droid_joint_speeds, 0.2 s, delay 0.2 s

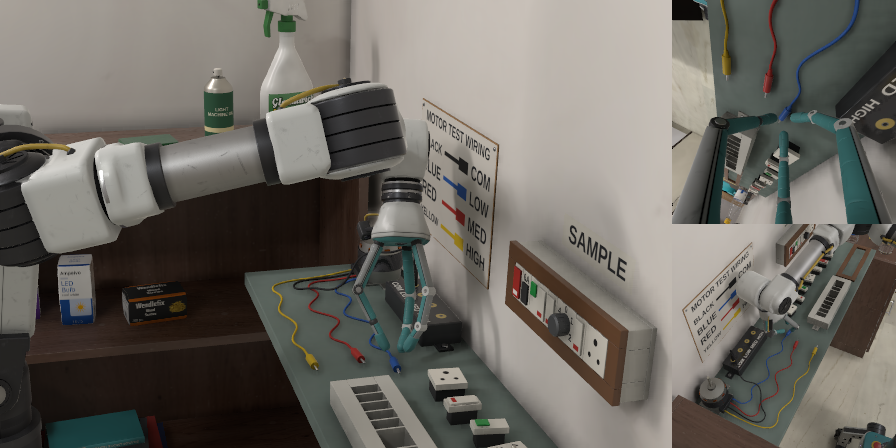R joints 111 21 -112 99 105 -99 84, 555 -142 36, -17 -42 -89, 97 -22 -9, 24, tips 0 -19 199, 16 9 200, -16 9 199. Torso joints 284. Camera -2 -1329 673, 34 88 -33, 93 -35 2

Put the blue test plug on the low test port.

[-0.06, -0.01, -0.02, 0.00, -0.05, 0.04, 0.02, 0.86, 0.000, 0.000, 0.000, 0.000, 0.000, 0.000, 0.000, 0.000, 0.000, 0.000]
